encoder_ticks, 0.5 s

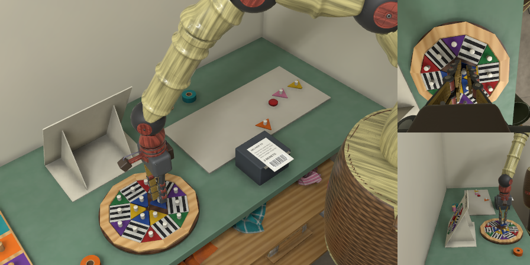R joints -26 39 33 79 0 29 140, 577 265 62, 0 0 -100, -92 40 0, 11. Torso joints 369. Camera -24 866 1066, 44 -58 -68, -82 -57 -5
1753,2486,2427,2949,2044,2374,3639,11,369

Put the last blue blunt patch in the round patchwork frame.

1753,2508,2432,2937,2044,2360,3639,8,369
